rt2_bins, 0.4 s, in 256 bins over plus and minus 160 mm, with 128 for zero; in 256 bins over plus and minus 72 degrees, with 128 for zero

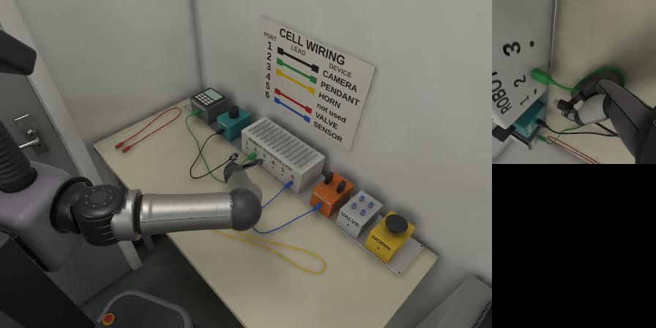R 574 -238 44, 87 49 0, 0 0 -100, 1, tips 13 30 104, 13 49 106, 5 38 53, -8 37 47. Base. Camera -207 -567 905, 65 23 -72, 33 -94 -1

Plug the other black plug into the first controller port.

0 144 120 129 128 133 128 255 128 128 128 128 128 128 128 128 128 128 128 128 128 128 128
